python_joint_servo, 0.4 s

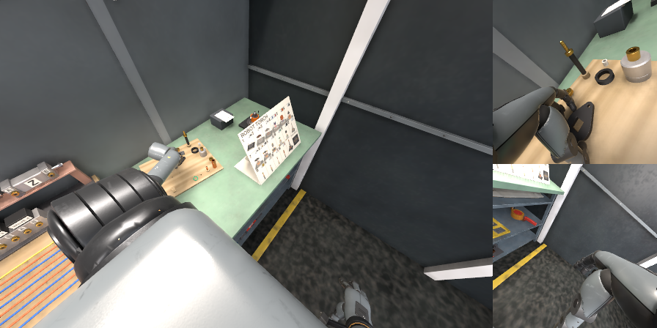R joints -47 17 -28 123 -22 -39 30, 293 -197 834, 1 1 -100, 100 0 1, 96, tips 17 -13 122, 29 106 123, 6 107 125, -18 107 121. L joints -16 37 21 70 21 -40 36, 304 735 820, 0 0 -100, -53 -85 0, 38, tips 17 -9 115, 27 -83 116, 6 -44 75, -13 -41 66. Torso joints 795. Base. Head 40 52. Camera 108 49 1544, 48 40 -78, 64 -77 0
right.servo_j([-0.817, 0.289, -0.482, 2.141, -0.381, -0.686, 0.518])
right.gripper.move(0.096)
right.move_thumb(0.017, -0.013, 0.122)
right.move_index(0.029, 0.106, 0.123)
right.move_middle(0.006, 0.107, 0.125)
right.move_ring(-0.018, 0.107, 0.121)
left.servo_j([-0.286, 0.640, 0.372, 1.216, 0.359, -0.695, 0.622])
left.gripper.move(0.038)
left.move_thumb(0.017, -0.009, 0.115)
left.move_index(0.027, -0.083, 0.116)
left.move_middle(0.006, -0.044, 0.075)
left.move_ring(-0.013, -0.041, 0.066)
torso.move(0.795)
base.move(0.000, 0.000, 0.000)
head.move(0.698, 0.900)

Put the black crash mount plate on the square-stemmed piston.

right.servo_j([-0.816, 0.288, -0.483, 2.141, -0.383, -0.688, 0.518])
right.move_index(0.029, 0.106, 0.124)
left.servo_j([-0.277, 0.639, 0.368, 1.196, 0.359, -0.683, 0.618])
left.gripper.move(0.039)
left.move_middle(0.006, -0.043, 0.075)
